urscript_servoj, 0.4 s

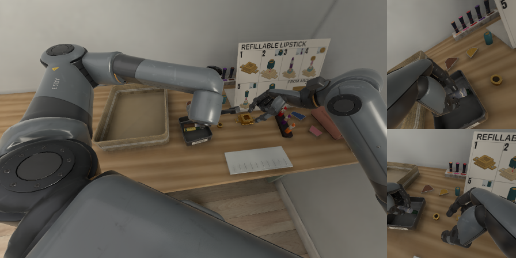R joints 33 51 -20 127 80 -78 47, 489 -64 151, -35 45 -82, 89 45 -13, 17, tips 17 23 124, 26 69 125, 6 44 75, -13 41 66. L joints 75 65 -68 131 -124 102 -61, 436 121 78, 7 -6 -100, -77 -63 -1, 4, tips 17 -31 123, 24 -58 125, 6 -45 64, -14 -43 57. Torso joints 546. Base. Head 22 54. Camera 118 27 491, 55 22 -81, 37 -93 0
servoj([0.5736, 0.8942, -0.3414, 2.2189, 1.3901, -1.3589, 0.8269]) # right
rq_move(209) # right
set_thumb([0.017, 0.023, 0.124]) # right
set_index([0.026, 0.069, 0.125]) # right
set_middle([0.006, 0.044, 0.075]) # right
set_ring([-0.013, 0.041, 0.066]) # right
servoj([1.3061, 1.1342, -1.1892, 2.2848, -2.1594, 1.7851, -1.0599]) # left
rq_move(245) # left
set_thumb([0.017, -0.031, 0.123]) # left
set_index([0.024, -0.058, 0.125]) # left
set_middle([0.006, -0.045, 0.064]) # left
set_ring([-0.014, -0.043, 0.057]) # left
set_torso([0.546])
set_base([0.000, 0.000, 0.0000])
set_head([0.3768, 0.9430])

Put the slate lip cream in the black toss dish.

rq_move(208) # right
set_thumb([0.016, 0.023, 0.124]) # right
set_middle([0.006, 0.044, 0.074]) # right
servoj([1.2525, 1.1620, -1.2480, 2.3167, -2.2642, 1.6516, -1.1500]) # left
rq_move(255) # left
set_thumb([0.021, -0.045, 0.119]) # left
set_index([0.023, -0.044, 0.119]) # left
set_ring([-0.013, -0.043, 0.057]) # left
set_base([0.000, 0.000, 0.0002])
set_head([0.3783, 0.9426])
